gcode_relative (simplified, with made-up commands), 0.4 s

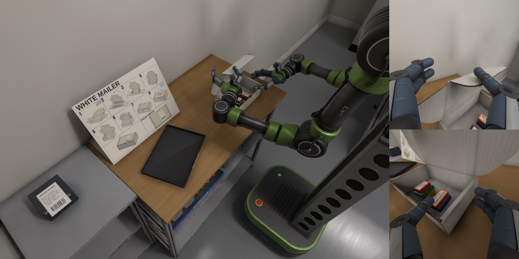R 498 -109 76, 74 58 -34, 62 -79 -1, 76, tips 0 -47 146, 12 46 147, -12 46 147. L 566 102 240, 78 -61 12, -62 -79 0, 76, tips 0 47 145, 12 -46 146, -12 -46 147. Base. Camera 93 851 929, 40 -46 -79, -75 -66 1

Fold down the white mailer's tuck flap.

T1 G91 G1 X0.5 Y-4.3 Z58.0 A-3.8 B7.1 C0.3 S76.7
T2 G91 G1 X-2.9 Y0.9 Z-25.0 A7.0 B10.3 C0.0 S74.1
